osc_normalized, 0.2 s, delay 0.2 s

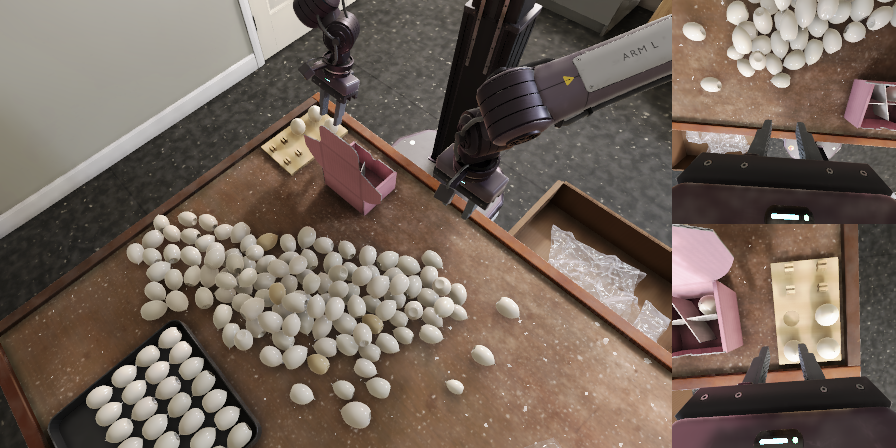R 403 -145 848, 26 -2 -97, -8 -100 0, 40. L 473 257 933, 1 0 -100, -7 -100 0, 34. Base. Camera 879 381 1590, -31 -37 -88, -67 74 -7

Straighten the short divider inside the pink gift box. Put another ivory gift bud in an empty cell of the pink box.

[-0.003, -0.004, 0.002, 0.000, 0.000, 0.000, 0.27, 0.000, -0.002, 0.001, 0.000, 0.000, 0.000, 0.38, 0.000, 0.000, 0.000]
